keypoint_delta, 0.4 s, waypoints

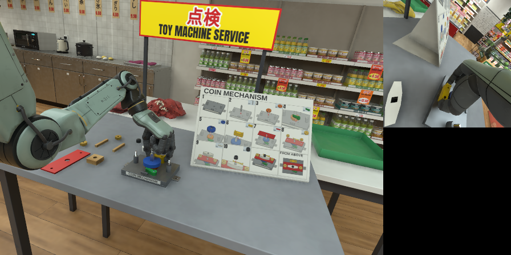R -76 376 692, 1 100 0, 95 0 -31, 28, tips 18 23 148, 19 86 150, 8 54 76, -13 52 68. Base. Camera 419, 4 35 93, 99 -10 0

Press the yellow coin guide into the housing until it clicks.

R499515500515499494486499504t505544485i508457483m500500500r499500499 B500500501
